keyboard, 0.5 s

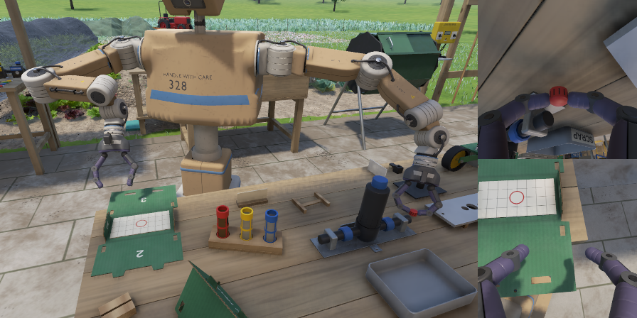R -379 479 749, 8 82 -56, -99 0 -14, 70, tips 0 -44 145, 0 43 145. L 524 533 676, -19 90 -40, 90 0 -43, 17, tips 0 19 129, 0 -15 130. Base. Camera 553, 1 46 89, 100 -1 0

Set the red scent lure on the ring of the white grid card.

L> d1 r2 w1 x15
